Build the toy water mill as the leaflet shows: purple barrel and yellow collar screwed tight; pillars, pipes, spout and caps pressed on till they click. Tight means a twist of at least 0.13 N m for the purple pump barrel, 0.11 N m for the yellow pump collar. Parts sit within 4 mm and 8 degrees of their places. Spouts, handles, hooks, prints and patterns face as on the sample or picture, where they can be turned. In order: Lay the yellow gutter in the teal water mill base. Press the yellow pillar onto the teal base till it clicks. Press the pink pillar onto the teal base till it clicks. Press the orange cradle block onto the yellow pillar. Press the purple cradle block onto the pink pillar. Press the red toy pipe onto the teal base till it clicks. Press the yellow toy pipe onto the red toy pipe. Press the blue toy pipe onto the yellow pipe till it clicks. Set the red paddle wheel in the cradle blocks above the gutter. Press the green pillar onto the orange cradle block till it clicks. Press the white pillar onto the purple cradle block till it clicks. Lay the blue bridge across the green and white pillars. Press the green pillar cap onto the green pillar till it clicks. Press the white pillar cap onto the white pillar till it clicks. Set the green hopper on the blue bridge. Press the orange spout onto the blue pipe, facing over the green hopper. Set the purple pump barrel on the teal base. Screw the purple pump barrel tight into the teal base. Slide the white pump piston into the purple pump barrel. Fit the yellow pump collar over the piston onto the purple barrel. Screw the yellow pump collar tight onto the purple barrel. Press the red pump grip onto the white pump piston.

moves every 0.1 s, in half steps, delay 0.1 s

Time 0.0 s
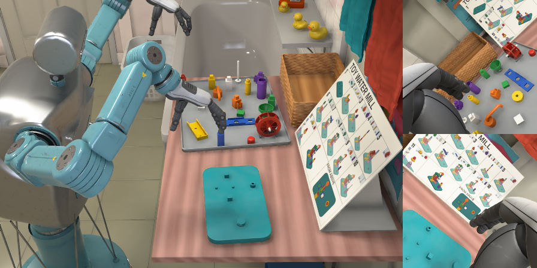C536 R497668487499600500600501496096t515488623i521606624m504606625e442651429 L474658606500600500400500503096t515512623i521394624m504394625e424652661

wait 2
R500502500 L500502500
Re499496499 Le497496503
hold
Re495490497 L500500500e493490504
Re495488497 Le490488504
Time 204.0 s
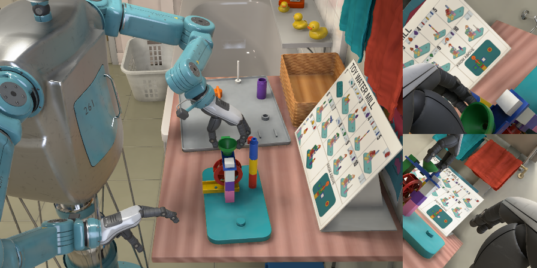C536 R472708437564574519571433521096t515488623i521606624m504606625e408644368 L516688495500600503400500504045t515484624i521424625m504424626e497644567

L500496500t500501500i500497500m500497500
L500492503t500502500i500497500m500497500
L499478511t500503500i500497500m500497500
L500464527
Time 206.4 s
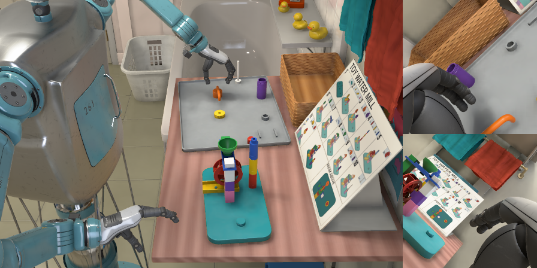C536 R472708437564574519571433521096t515488623i521606624m504606625e408644368 L513710617500600500400500492054t515488625i521419625m504419626e434617634

L500510527
hold
hold
hold
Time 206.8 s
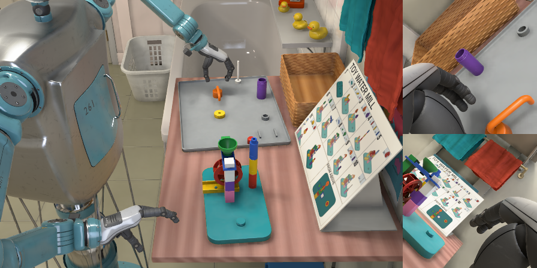C536 R472708437564574519571433521096t515488623i521606624m504606625e408644368 L512712624500600500400500492054t515488625i521419625m504419626e434617634

hold
hold
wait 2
L500520497t500494500i500505500m500505500
L499540499
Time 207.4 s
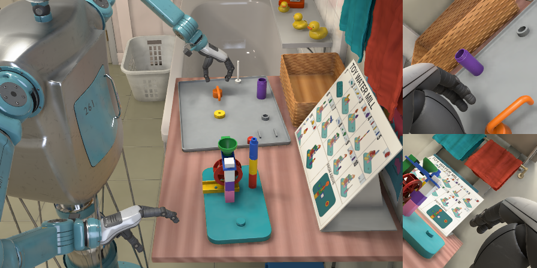C536 R472708437564574519571433521096t515488623i521606624m504606625e408644368 L513712624500600500400500492054t515488625i521419625m504419626e434617634

L500550500i500505500m500505500
L501548501t501495499m500502499
L500542500t500499500m500501500
L500532497t500495500i500503500m500502500
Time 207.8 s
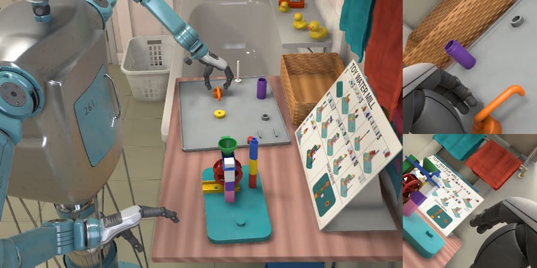C536 R472708437564574519571433521096t515488623i521606624m504606625e408644368 L512721624500600500400500491043t515482624i521424625m504424625e439622634

L501516499t500501500i500501500m500501500
L500506500i500499500
Li500499500m500499500
Li500499500
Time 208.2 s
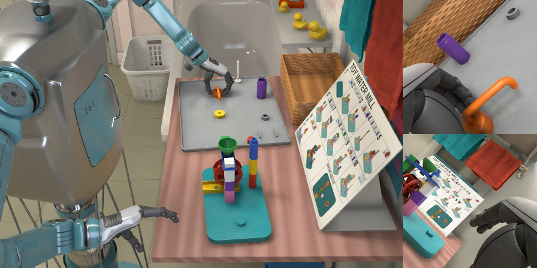C536 R472708437564574519571433521096t515488623i521606624m504606625e408644368 L512726624500600500400500492040t515481624i521426625m504425625e441624633

hold
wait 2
L500498503
hold
hold
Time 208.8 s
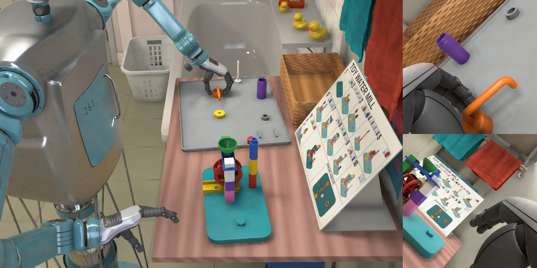C536 R472708437564574518571433521096t515488623i521606624m504606625e408644368 L512726624500600500400500492042t515482624i521425625m504425625e441624633

hold
Lt500495500i500505500m500505500
hold
Li500505500m500505500
Lt500496500i500505500m500505500
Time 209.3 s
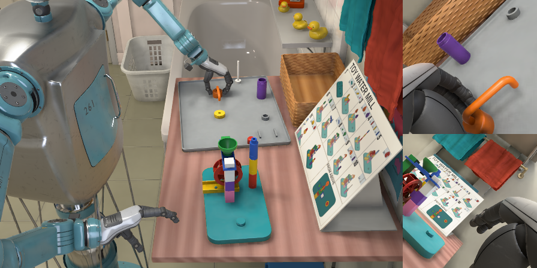C536 R472708437564574519571433521096t515488623i521606624m504606625e408644368 L512725624500600500400500492035t515478624i521428625m504428625e441624633

Li500505500m500505500
Lt500501500i500502500m500505500
Lt500495499i500503499m500501499
Lt501483496i500508497m500503498
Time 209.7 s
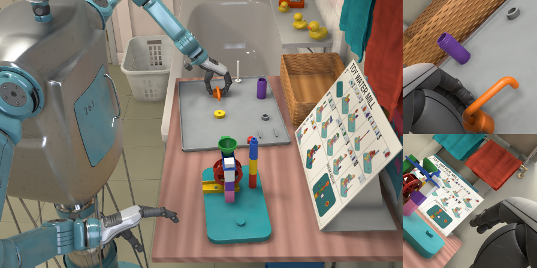C536 R472708437564574519571433521096t515488623i521606624m504606625e408644368 L512725624500600500400500492031t515478624i521432625m504433626e441624633

Lt502473492i499514496m500506497
Lt503473491i499516495m501508497
L501488499500502500500i499517495m501510497
L502464493
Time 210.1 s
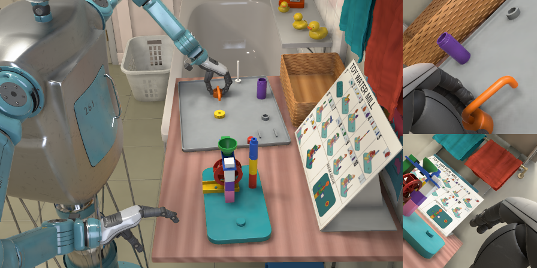C536 R472708437564574519571433521096t515488623i521606624m504606625e408644368 L512725624500600500400500492027t515474624i521433625m504432625e440624633

L504442472500510500500t502475492
L511432434500524500500
L515432403500536500500
L517438388500540500500
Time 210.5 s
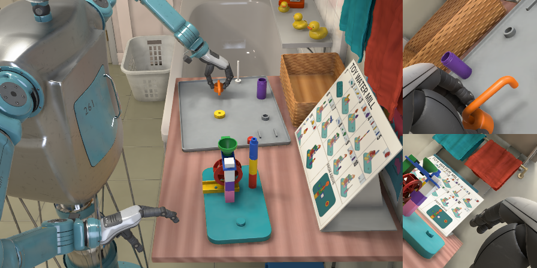C536 R472708437564574518571433521096t515488623i521606624m504606625e408644368 L514715618500600500400500500027t515474624i521433625m504432625e437620634

L518446382500542500500
L519450381500544500500
L521452379500544500500
L519452378497544500500
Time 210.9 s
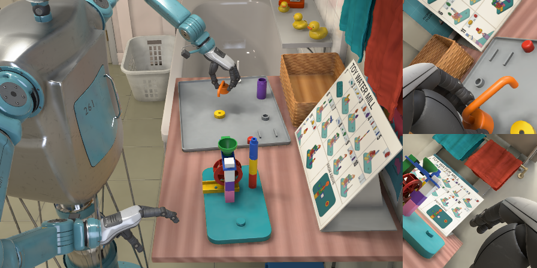C536 R472708437564574518571433521096t515488623i521606624m504606625e408644368 L518702590500600501406500533027t515474624i521433625m504432625e442622633

L519454378497544500500
L519456378500544500500e568532477
L519458378500544500500e580530466
L522458378500544500500e583532458
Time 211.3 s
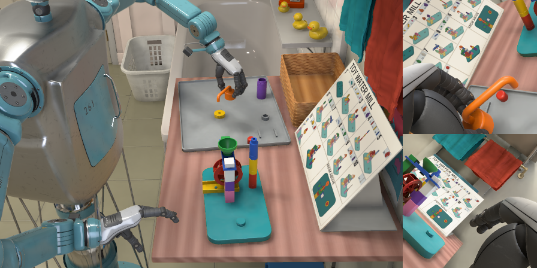C536 R472708437564574518571433521096t515488623i521606624m504606625e408644368 L521693568500600500419500558027t515474624i521433625m504432625e451627630

L519462378500544500500e586530449
L519462378499544499500
L521462377499544499500
L521464374500544500500
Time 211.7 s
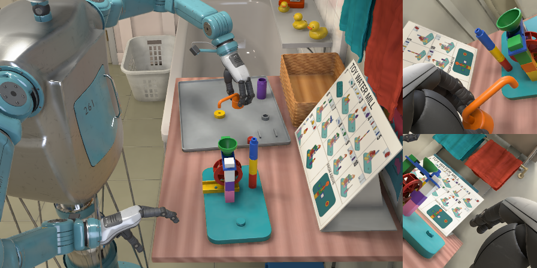C536 R472708437564574518571433521096t515488623i521606624m504606625e408644368 L526684538500600500445500584027t515474624i521433625m504432625e474634615

L520468375500544500500
L520470375499544499500
L519476381499542499500
L517486393500538500500
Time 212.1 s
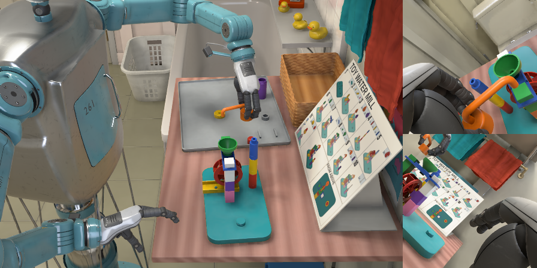C536 R472708437564574518571433521096t515488623i521606624m504606625e408644368 L530678515500600500471500596027t515474624i521433625m504432625e488636599

L512498417500530500500
L507514445499520499500
L504518472499510499500
hold
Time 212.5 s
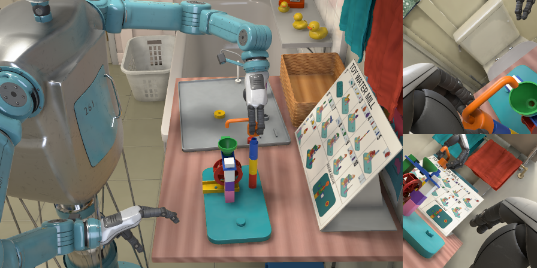C536 R472708437564574518571433521096t515488623i521606624m504606625e408644368 L533677497500600500493500600027t515474624i521433625m504432625e496637581

hold
hold
L500504503500498503500e500494503
L498508504501496504500
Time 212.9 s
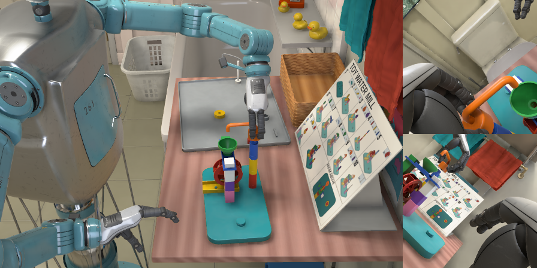C536 R472708437564574518571433521096t515488623i521606624m504606625e408643368 L533679496500600500494500600027t515474624i521433625m504432625e496637580

L500508503
L500508500
L500506500
L500506500
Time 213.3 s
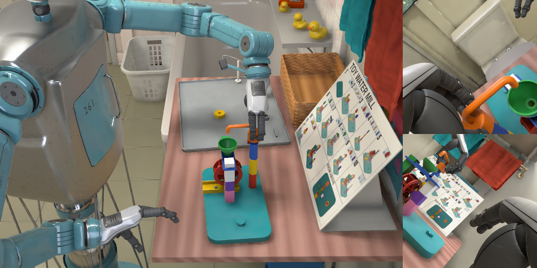C536 R472708437564574518571433521096t515488623i521606624m504606625e408643368 L533680496499600500493500600027t515474624i521433625m504432625e496637580

hold
hold
hold
L500506500
L500510500
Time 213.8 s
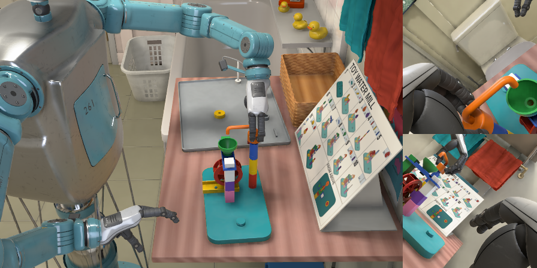C536 R472708437564574519571433521096t515488623i521606624m504606625e408643368 L533681496499600500493500600027t515474624i521433625m504432625e496638580

L500512500
L500510500
hold
hold
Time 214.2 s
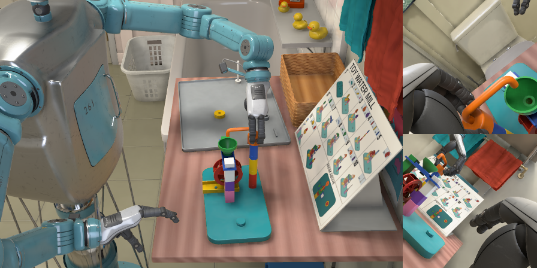C536 R472708437564574518571433521096t515488623i521606624m504606625e408643368 L533683496499600500493500600027t515474624i521433625m504432625e496639580

L501506501501500501500t501487497i499509498m500505498
Lt501500500i500501500m500501500
L499504501t500501500i500499500m500499500
Lt500501500i500498500m500498500
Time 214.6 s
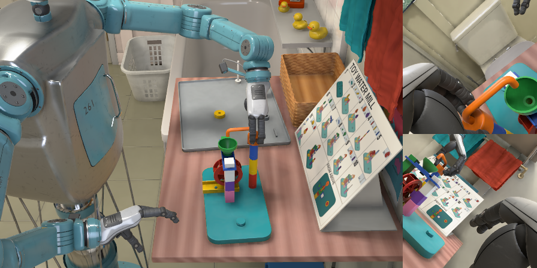C536 R472708437564574518571433521096t515488623i521606624m504606625e408643368 L533683496498600500493500600030t516476624i522432625m504432625e496639580

L500502503t500501500i500498500m500497500
L501496501t500502500i500497500m500497500
L500478500499500499500t500503500i500496500m500496500
L500464494499500496500i500497500
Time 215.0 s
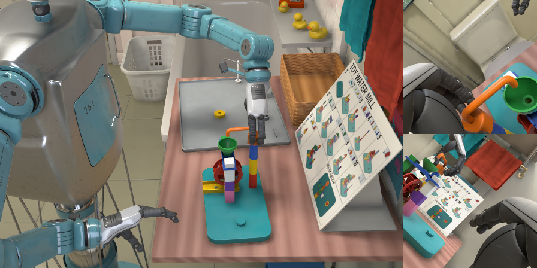C536 R472708437564574519571433521096t515488623i521606624m504606625e408643368 L533681497499600500493500600035t515478624i522428625m504428625e496638580

L502472485i500499500m500499500
L506492476
L505508482
L503518495
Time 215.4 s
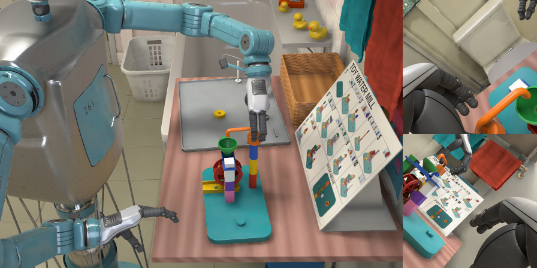C536 R472708437564574518571433521096t515488623i521606624m504606625e408643368 L534678493500600500493500600038t515479624i522427625m504427625e497637578

L500526503503500500500
L500532506504500502500
L498536504
Lt500498501
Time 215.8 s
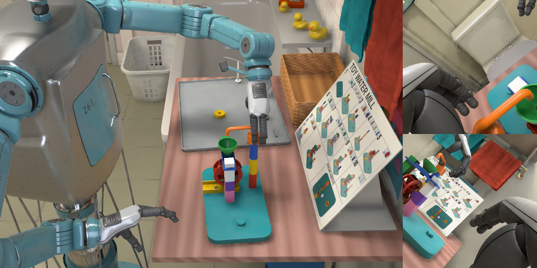C536 R472708437564574518571433521096t515488623i521606624m504606625e408643368 L534680493500600502493498600039t515481624i522427625m504427625e497637576

L500520503499502501500
L500504500496500501500
L500490497494500500500
L500486497494500500500t501498500
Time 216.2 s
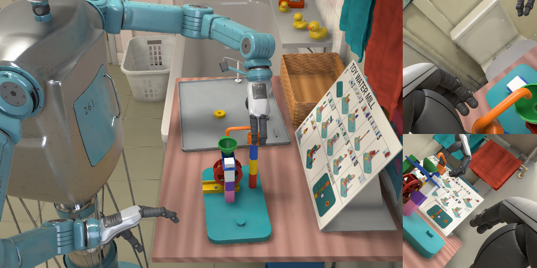C536 R472708437564574519571433521096t515488623i521606624m504606625e408644368 L534680493500600502493498600038t515480625i522427625m504427625e497637576

hold
hold
Lt500501500
hold
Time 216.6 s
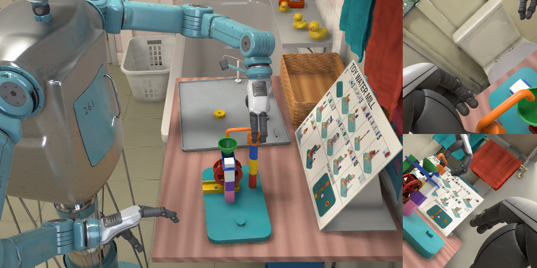C536 R472708437564574518571433521096t515488623i521606624m504606625e408643368 L534678493500600500493500600037t515479625i522427625m504427625e497637577

hold
hold
hold
L501508501
L500520503
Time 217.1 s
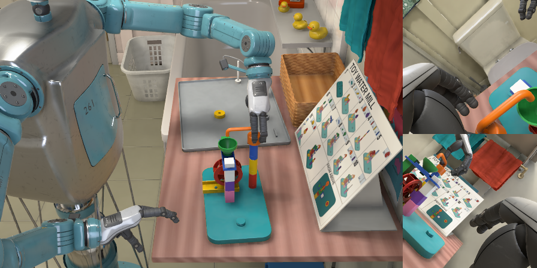C536 R472708437564574518571433521096t515488623i521606624m504606625e408643368 L534678493500600500493500600038t515479625i522427625m504427625e497637577

L501530504503500500500
L500538506507500502500
L498542504e500508497
L501534501t501498500
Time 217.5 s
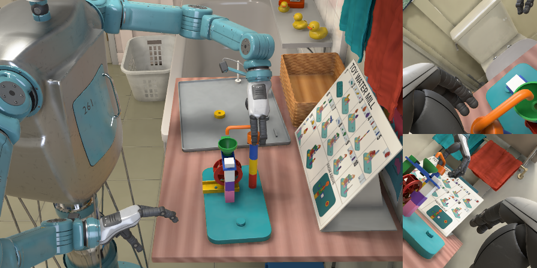C536 R472708437564574519571433521096t515488623i521606624m504606625e408644368 L534681494500600503493497600039t514481624i522427625m504427625e497637576

L501518501497500503500
L499502499493500501500
L500490497t502497501
L500484497
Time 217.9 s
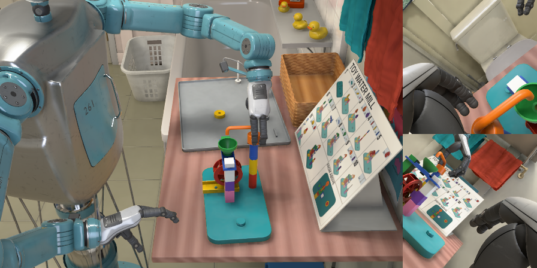C536 R472708437564574519571433521096t515488623i521606624m504606625e408644368 L534680493500600502493498600039t515480624i522427625m504427625e497637576

L499488499
Lt500501500
hold
hold
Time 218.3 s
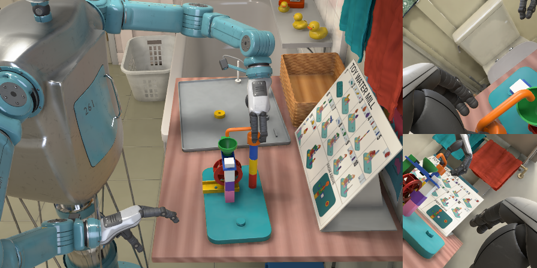C536 R472708437564574519571433521096t515488623i521606624m504606625e408644368 L534678493500600501493499600037t516479625i522427625m504427625e497637577

Lt499501500
L498498504t499494500i499505500m500505500
L496498517t500488500i499510500m500511500
L495500521t500491500i500509500m500509500
L496502514499502499500t501493498i500505499m500502499
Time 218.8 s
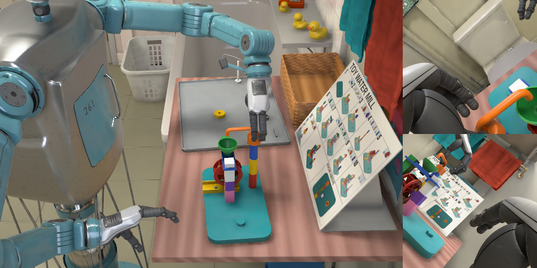C536 R472708437564574519571433521096t515488623i521606624m504606625e408644368 L533678495500600500493500600023t515472625i521434625m504434626e497637580

Lt500499500i500502500m500502500
L501502499500500500500t500497499i500502500m500501500
Lt501488497i500508498m500505499
Lt499500500i500501500m500501500
